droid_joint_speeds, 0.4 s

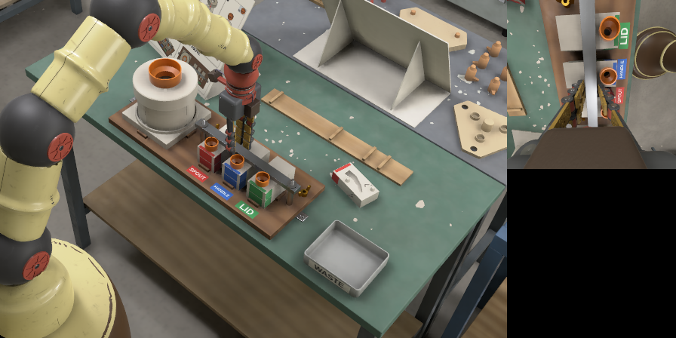R joints -11 25 26 85 0 43 93, 636 121 79, 1 0 -100, -99 -15 -1, 29. Torso joints 255. Camera -153 -745 1316, 46 47 -75, 76 -65 6

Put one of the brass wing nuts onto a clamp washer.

[-0.06, -0.07, -0.09, -0.04, 0.00, 0.19, -0.37, 0.78, 0.000]
